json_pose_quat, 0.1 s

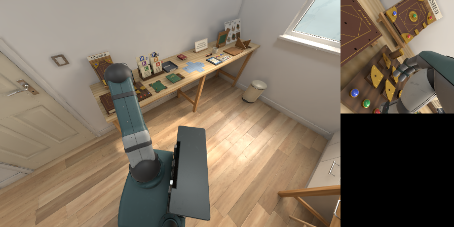R 387 -605 128, -13 -19 -97, 70 -72 4, 58, tips 15 10 124, 23 83 125, 6 83 125. Base. Head -82 52. Camera -49 98 774, 9 -61 -79, -99 -14 0
{"arm": {"position": [0.387, -0.605, 0.128], "rotation": [0.063, 0.921, 0.371, -0.098], "gripper": 0.058, "thumb": [0.015, 0.010, 0.124], "index": [0.023, 0.083, 0.125], "middle": [0.006, 0.083, 0.125]}, "base": [0.000, 0.000, 0.000], "head": [-1.430, 0.906]}

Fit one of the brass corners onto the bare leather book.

{"arm": {"position": [0.414, -0.636, 0.103], "rotation": [0.045, 0.904, 0.408, -0.121], "gripper": 0.060, "thumb": [0.015, 0.009, 0.124], "index": [0.023, 0.084, 0.125], "middle": [0.006, 0.084, 0.125]}, "head": [-1.428, 0.906]}
